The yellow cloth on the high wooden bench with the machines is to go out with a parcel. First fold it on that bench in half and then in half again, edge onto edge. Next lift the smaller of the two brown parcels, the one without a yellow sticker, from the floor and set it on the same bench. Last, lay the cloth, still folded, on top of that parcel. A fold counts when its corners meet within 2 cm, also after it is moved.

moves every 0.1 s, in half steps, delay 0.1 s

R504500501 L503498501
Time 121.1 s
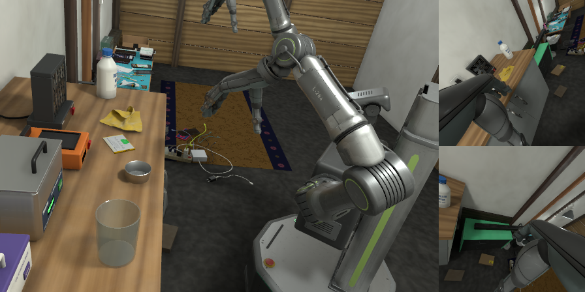C529 R513578618500600500413500550114t518487647i525624648m505625649r485625645l467623622e591588608 L528605475500600500587500450114t518513647i525376648m505376649r485375645l467377622e597594405

R504498501 L503496501
R504492501e499492498 L503490501e498494501
R504482501e499484498 L503482501e497486499
R504472501e498476501 L502472499e496476499
R503466501e497468499 L503464501e496468499
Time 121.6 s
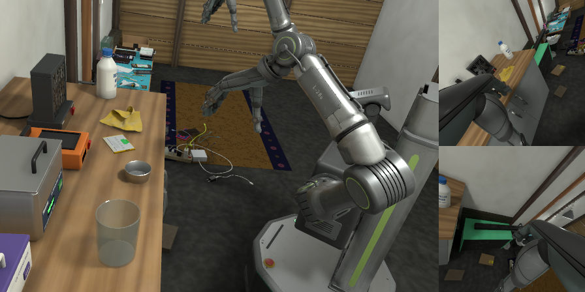C529 R513577618500600500413500550114t518487647i525624648m505625649r485625645l467623622e591587608 L528604475500600500587500450114t518513647i525376648m505376649r485375645l467377622e597593406

R503458501e499458498 L503456501e496460499
R503450501e504446494 L503448501e498450501
R504440501e519424481 L503440501e501444504
R504432501e538404464 L504432499e505438509
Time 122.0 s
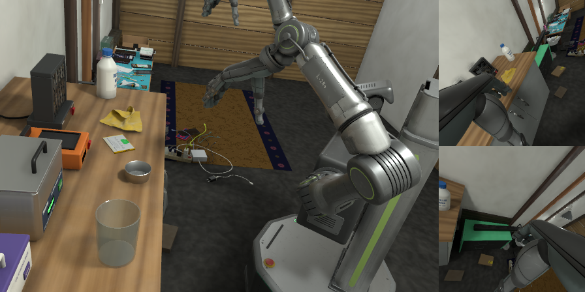C529 R513570618500600500413500550114t518487647i525624648m505625649r485625645l467623622e592580607 L528597475500600500587500450114t518513647i525376648m505376649r485375645l467377622e597586406

R504434501e531412473 L504434501e502438506
R504436501e514428485 L504438501e499440503
R501440502e502442495 L503440501e498442501
R501440502e501442497 L501440502e499442503
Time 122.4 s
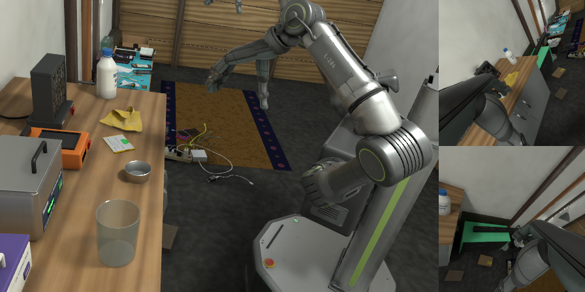C529 R514559618500600500413500550114t518487647i525624648m505625649r485625645l467623622e596565603 L528586475500600500587500450114t518513647i525376648m505376649r485375645l467377622e598576407

R504440499e499444498 L503438501e498442501
R504440499e498446501 L504440501e497444499
R504442501e496446501 L503440501e496444499
R503442501e498446501 L503442501e496444499
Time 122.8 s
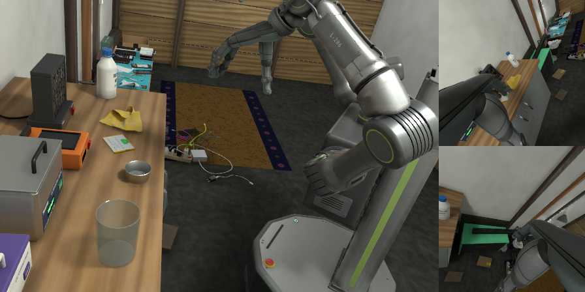C529 R513549618500600500413500550114t518487647i525624648m505625649r485625645l467623622e597555603 L528576475500600500587500450114t518513647i525376648m505376649r485375645l467377622e598565407

R504440501e500444500 L503440501e496444501
R504440501e499444498 L504440501e498442501
R504438501e501442497 L504438499e498442501
R504440501e501442497 L503438501e498442501
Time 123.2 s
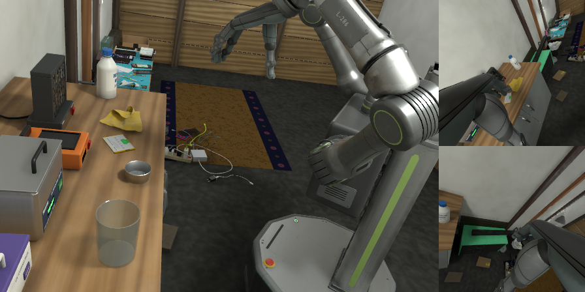C529 R513539618500600500413500550114t518487647i525624648m505625649r485625645l467623622e596545603 L528566475500600500587500450114t518513647i525376648m505376649r485375645l467377622e598556407

R504440501e501442497 L503438501e499442503
R504440501e499444498 L503438501e499442503
R504442501e495450504 L503442501e496444499
R504444501e493450504 L503442501e495446498
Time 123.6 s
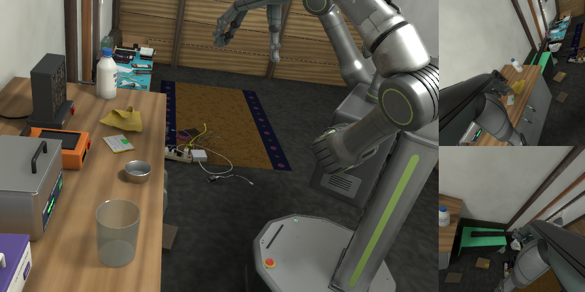C529 R513529618500600500413500550114t518487647i525624648m505625649r485625645l467623622e597534603 L528556475500600500587500450114t518513647i525376648m505376649r485375645l467377622e598545407

R503444501e494448502 L503444501e495446498
R503440501e503442497 L503438501e498442501
R504440501e501442497 L504438501e498442501
R506438500e501440497 L504438501e499442503
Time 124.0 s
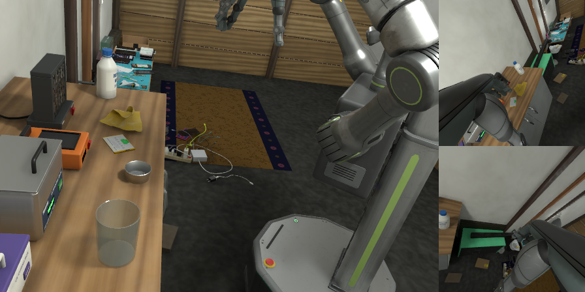C529 R513519618500600500413500550114t518487647i525624648m505625649r485625645l467623622e596525603 L528546475500600500587500450114t518513647i525376648m505376649r485375645l467377622e598536406

R505440502e499442498 L504438501e498442501
R505440502e500444500 L503440501e498442501
R505442502e496446501 L503440501e496444499
R504442501e496448501 L504442501e496444499
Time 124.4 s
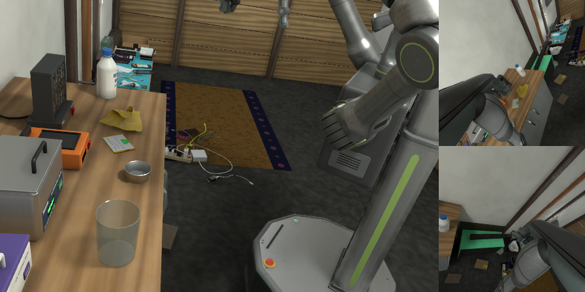C529 R513509618500600500413500550114t518487647i525624648m505625649r485625645l467623622e597514603 L528536475500600500587500450114t518513647i525376648m505376649r485375645l467377622e598526407

R504442501e498446501 L504440501e496444499
R504440501e499444498 L504440501e498442501
R504442501e494448502 L503442501e496444499
R504448501e475470521 L503446501e492448496
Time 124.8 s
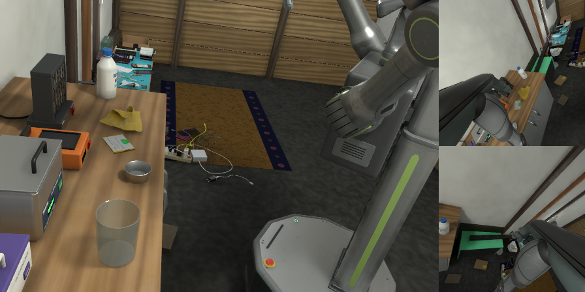C529 R513499618500600500413500550114t518487647i525624648m505625649r485625645l467623622e596505603 L528526475500600500587500450114t518513647i525376648m505376649r485375645l467377622e598516406

R504456501e459492535 L503454501e489456491
R504468501e467494526 L503464501e489466493
R505478502e485488511 L503474501e492476496
R506486500e500486500 L504482499e496486499
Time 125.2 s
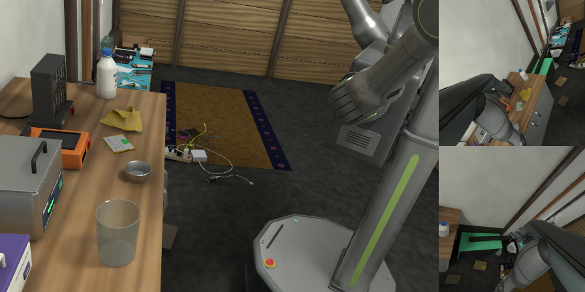C529 R513491618500600500413500550114t518487647i525624648m505625649r485625645l467623622e591501607 L528518475500600500587500450114t518513647i525376648m505376649r485375645l467377622e597508405

R508490499
hold
L503496501
hold
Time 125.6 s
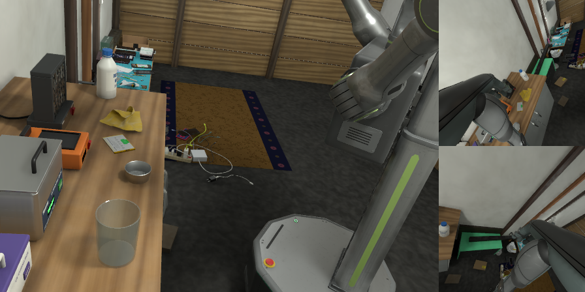C529 R513489618500600500413500550114t518487647i525624648m505625649r485625645l467623622e591499608 L528516475500600500587500450114t518513647i525376648m505376649r485375645l467377622e597506405

hold
hold
hold
R506496500e499498498 L504494501
R506490500e499492498 L504488501e498490501
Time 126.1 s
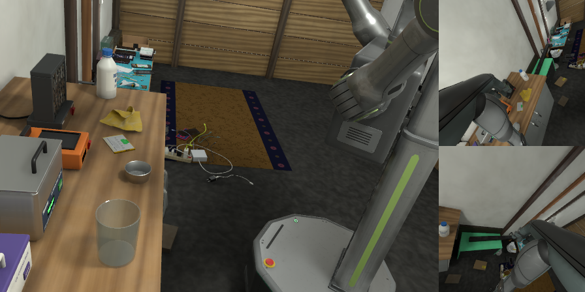C529 R513489618500600500413500550114t518487647i525624648m505625649r485625645l467623622e591499608 L528516475500600500587500450114t518513647i525376648m505376649r485375645l467377622e597506405

R505482502e499482498 L504478501e498480501
R505472502e499472498 L504470501e496472501
R505462502e499462498 L504460501e496462501
R506454500e499454498 L503452501e496454499
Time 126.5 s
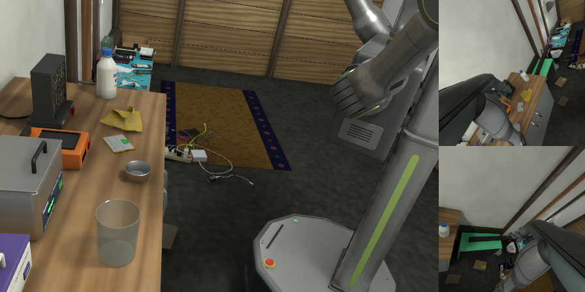C529 R513486618500600500413500550114t518487647i525624648m505625649r485625645l467623622e591497608 L528513475500600500587500450114t518513647i525376648m505376649r485375645l467377622e597503405

R506446500e508440491 L503444501e499446503
R504438501e530414471 L503438501e503440508
R504432501e538404464 L504432501e505436509
R506434500e527414474 L504434501e502438506
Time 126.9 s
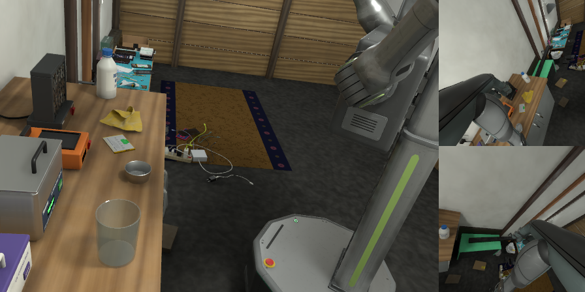C529 R513477618501600500413501550114t518487647i525624648m505625649r485625645l467623622e593487606 L528504475500600500587500450114t518513647i525376648m505376649r485375645l467377622e598495406

R506436500e511432488 L506438500e499440503
R503440501e502442495 L503440503e499442503
R501442504e498446501 L501442504e496442501
R504444501e494448502 L503442501e496444499
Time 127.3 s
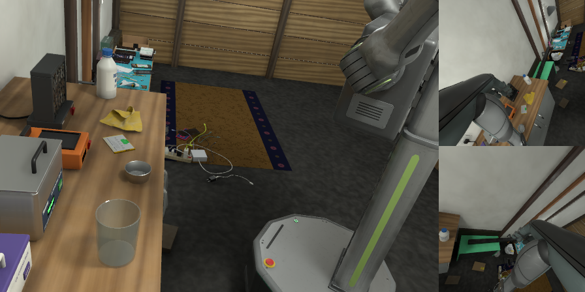C529 R513466618500600500413500550114t518487647i525624648m505625649r485625645l467623622e597473603 L528493475500600500587500450114t518513647i525376648m505376649r485375645l467377622e598484407

R506444500e494448502 L504442501e496446499
R506442500e498446501 L506440500e496444499
R506442500e499444498 L504440501e498442501
R507440502e501444497 L504440501e499442503
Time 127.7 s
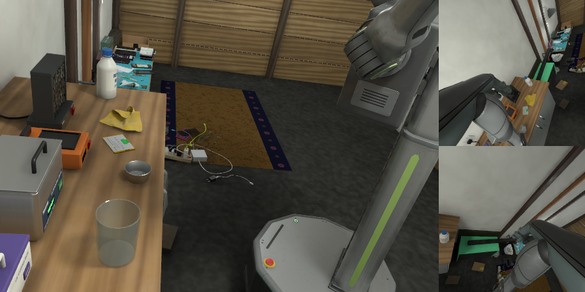C529 R513456618500600500413500550114t518487647i525624648m505625649r485625645l467623622e596463603 L528483475500600500587500450114t518513647i525376648m505376649r485375645l467377622e598474406

R507440502e501442497 L503438501e499442503
R505440502e501442497 L503438501e499442503
R504440501e501442497 L504438501e499440503
R504444501e494448502 L504442501e496444499
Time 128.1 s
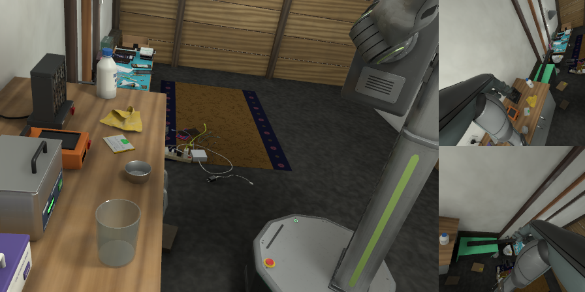C529 R513446618500600500413500550114t518487647i525624648m505625649r485625645l467623622e597453603 L528473475500600500587500450114t518513647i525376648m505376649r485375645l467377622e598464407

R506444500e494448502 L504442501e496444499
R506444500e496448501 L504442501e496444501
R507442502e499444498 L505440502e499442503
R507440502e499444498 L505440502e499442503
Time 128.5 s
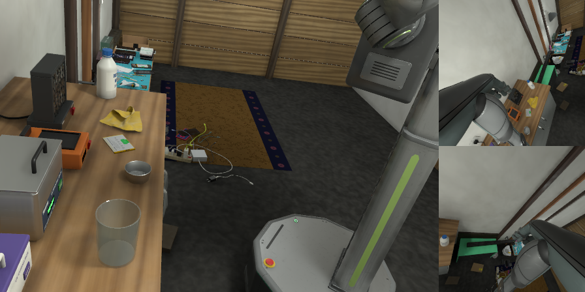C529 R513437618500600500413500550114t518487647i525624648m505625649r485625645l467623622e596443603 L528463475500600500587500450114t518513647i525376648m505376649r485375645l467377622e598454406

R507440502e498446501 L504440501e496442501
R507440502e499442498 L504438501e496442501
R504444501e498446501 L504440501e496444499
R504442501e497446499 L503440501e496442501
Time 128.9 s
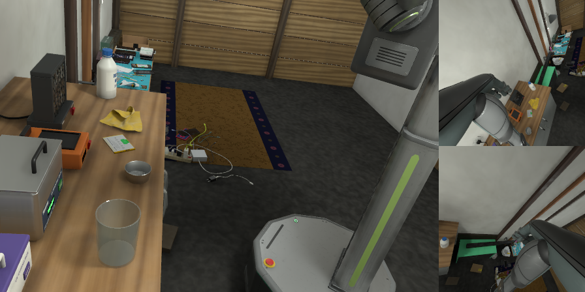C529 R513426618500600500413500550114t518487647i525624648m505625649r485625645l467623622e596433603 L528453475500600500587500450114t518513647i525376648m505376649r485375645l467377622e598444406

R506442500e496448501 L504442501e496444501
R507440502e499444498 L504440501e496442501
R507442502e499444498 L504440501e496442501
R507442502e499442498 L504438501e497442503
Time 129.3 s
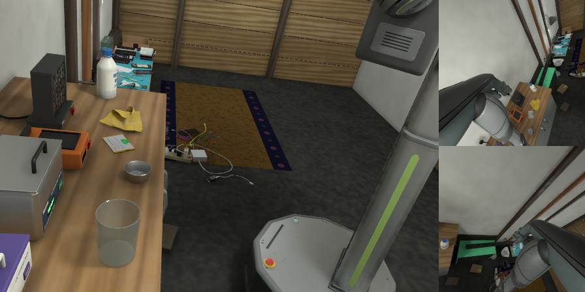C529 R513416618500600500413500550114t518487647i525624648m505625649r485625645l467623622e596424603 L528444475500600500587500450114t518513647i525376648m505376649r485375645l467377622e598435406

R506442500e499444498 L504438501e497442503
R506444500e491452505 L505442502e496444499
R506450500e470476523 L505448502e492450494
R507460502e460492533 L505456502e489458491
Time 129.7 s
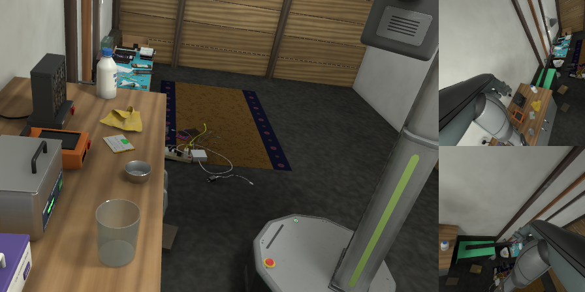C529 R513407618500600500413500550114t518487647i525624648m505625649r485625645l467623622e596414603 L528434475500600500587500450114t518513647i525376648m505376649r485375645l467377622e598424406

R505470502e470494525 L503466501e489466493
R505480502e488488508 L501476502e492476496
R507486502e499486498 L504484501e496486499
R510492499e502490495
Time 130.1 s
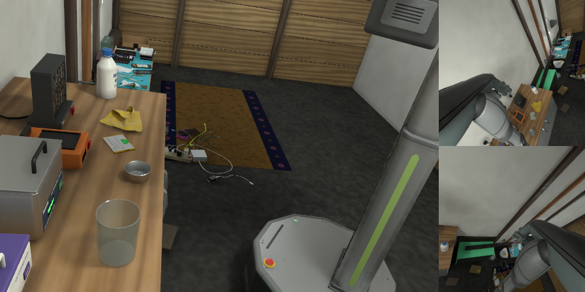C529 R512402618500600500413500550114t518487647i525624648m505625649r485625645l467623622e591412608 L527429475500600500587500450114t518513647i525376648m505376649r485375645l467377622e597418405

Re504494494
hold
hold
hold
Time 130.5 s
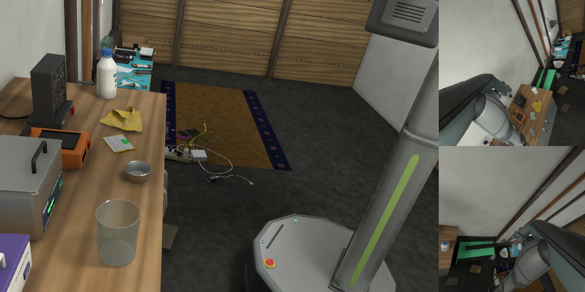C529 R513401618500600500413500550114t518487647i525624648m505625649r485625645l467623622e591411608 L528428475500600500587500450114t518513647i525376648m505376649r485375645l467377622e597418405

E503503
E518521
E543549
E565576
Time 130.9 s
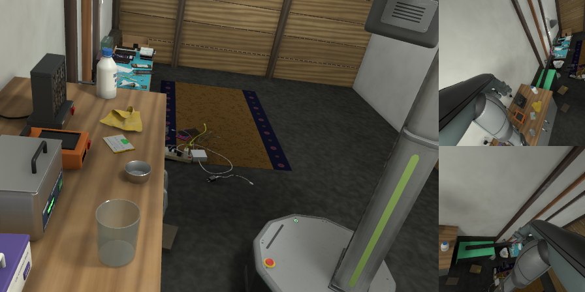C529 R513401618500600500413500550114t518487647i525624648m505625649r485625645l467623622e591411608 L528428475500600500587500450114t518513647i525376648m505376649r485375645l467377622e597418405

E574586
E562573
hold
hold
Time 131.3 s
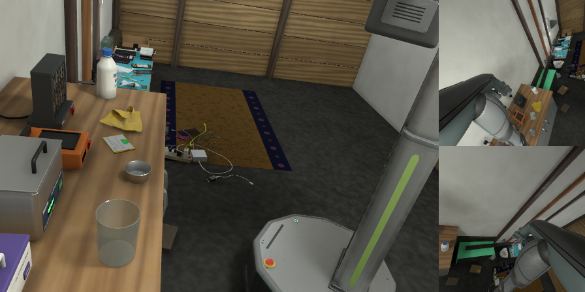C529 R513401618500600500413500550114t518487647i525624648m505625649r485625645l467623622e591411608 L528428475500600500587500450114t518513647i525376648m505376649r485375645l467377622e597418405

hold
hold
hold
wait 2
L480510495t500498501i500503501m500503500r500503500l500502501
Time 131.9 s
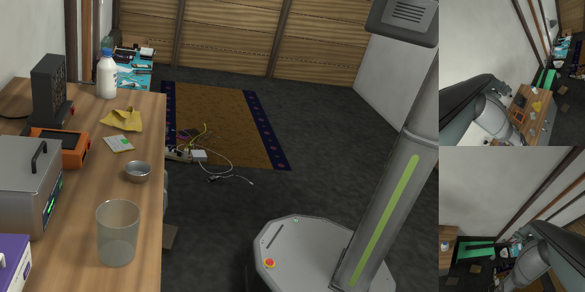C529 R513401618500600500413500550114t518487647i525624648m505625649r485625645l467623622e591411608 L528428475500600500587500450114t518513647i525376648m505376649r485375645l467377622e597418405

L454522487498498502500t500494501i500506501m500506500r500506500l500504502
L425540478498496502500t500491501i500509501m500509500r500509500l500507503
L407554473498494502500t500490500i500510500m500510500r500510500l500506503
L397566473498494502500t500490500i500509499m500511500r500510500
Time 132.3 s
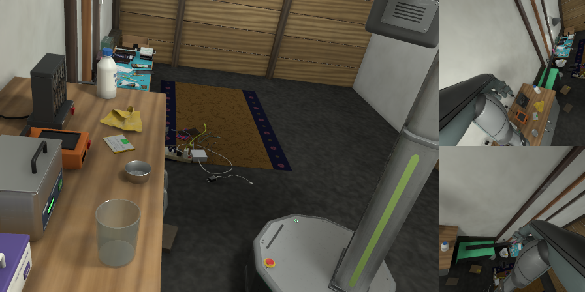C529 R513401618500600500413500550114t518487647i525624648m505625649r485625645l467623622e591411608 L519432472500600500588500452103t518505648i525385650m505383649r485383645l467383625e591420403

L395572477t500490500i500510500m500511500r500510500l500504502
L396576481498494502500t500489500i500510500m500511500r500511500l500507503
L400580483498494504500t500489500i500510500m500511500r500511500
L404584485498494504500t500489500i500510500m500511500r500511500l500507502
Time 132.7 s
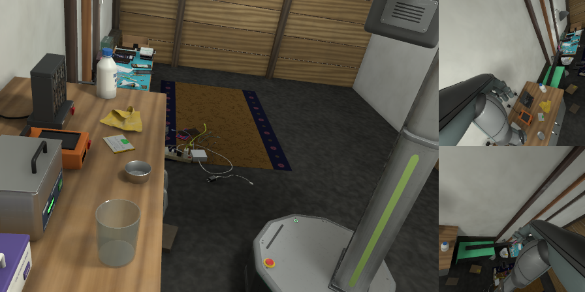C529 R513401618500600500413500550114t518487647i525624648m505625649r485625645l467623622e591411608 L500445468500600499589500454076t518492648i525398650m505397649r485397645l467389628e575431400

L410586489498494504500t500490500i500511500m500511500r500511500l500508501
L428572492t500490500i500511500m500510500r500511500l500510501
L450554495498496502500t500491500i500505500m500505500r500505500l500510500
L468536497t500493500i500505500m500505500r500505500l500510500
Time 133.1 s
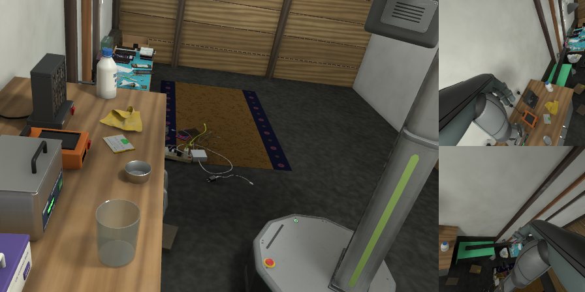C529 R513401618500600500413500550114t518487647i525624648m505625649r485625645l467623622e591411608 L485459466499600498590500457050t518479648i525411649m505411649r485411645l467401630e560444398

L478530499t500498500i500504500m500504500r500504500l500510500
L480528497500498502500t500501500i500502500m500501500l500504500e476528499
L478532497500496502500t500494499i500505499m500502500l500503500e440574500
L462550499t500499500i500501500m500501500e426592504
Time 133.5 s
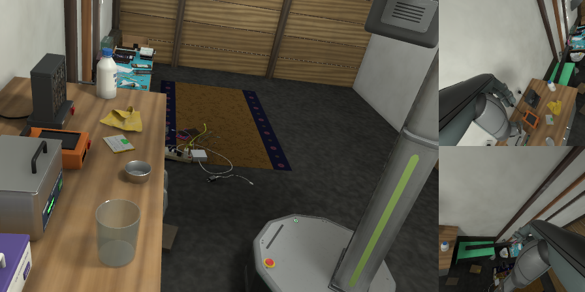C529 R513401618500600500413500550114t518487647i525624648m505625649r485625645l467623622e591411608 L480464466498600498591501458043t518475648i525415649m505414649r485415645l467411630e557446398

L442576500500494502500t500496499i500502499
L430598502500492502500t500501500i500498500l500501500
L430608506500492502500
L434610510500492502500
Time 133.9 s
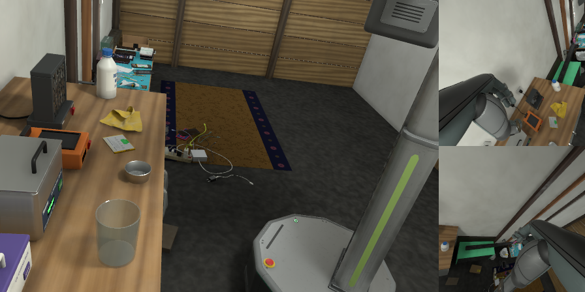C529 R512401618501600500413500550114t518487647i525624648m505625649r485625645l467623622e591411608 L469478466498600498592501462038t518472648i525416649m505416649r485415645l467412630e547460399

L438614512500492502500
L442616514500490502500
L446620516500490502500
L449622521500490502500
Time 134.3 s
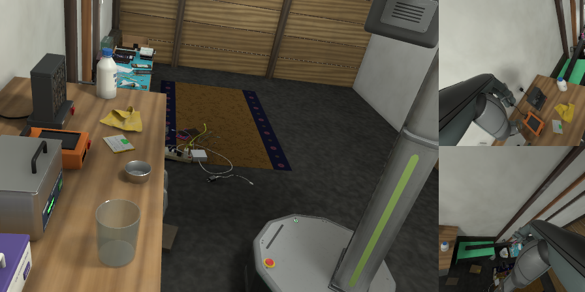C529 R513401618500600500413500550114t518487647i525624648m505625649r485625645l467623622e591411608 L458497468498600499594501466039t518473648i525415649m505416649r485415645l467412630e537478401

L455624523500490502500
L461626527502490502500
L467626529502488502500
L473626531500488500500
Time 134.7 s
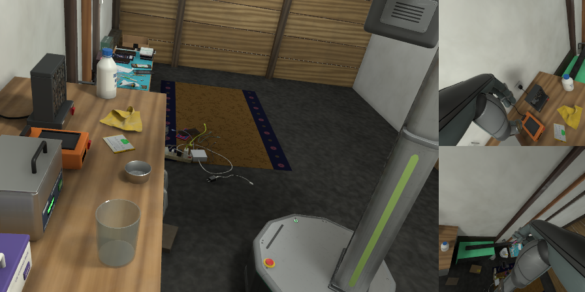C529 R513401618500600500413500550114t518487647i525624648m505625649r485625645l467623622e591411608 L450519471498600499596502472039t518473648i525415649m505416649r485415645l467412630e530498407

L479626535500488500500
L485626538500488500500
L491628540500488502500
L497628542500488502500
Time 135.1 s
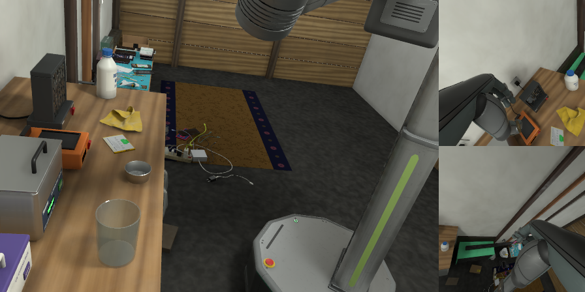C529 R513401618500600500413500550114t518487647i525624648m505625649r485625645l467623622e591411608 L445541477498600500598502479039t518473648i525415649m505416649r485415645l467412630e527519415

L503626544502486500500
L511626546502486500500
L517624548500486500500
L523622551500486500500
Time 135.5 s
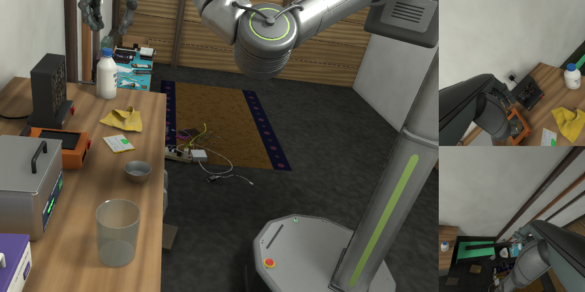C529 R513401618500600500413500550114t518487647i525624648m505625649r485625645l467623622e591411608 L445563484498600500599502487039t518473648i525415649m505416649r485415645l467412630e530540424

L528620553500486500500
L533618553500486498500
L536620553500486498500
L535620545498488498500
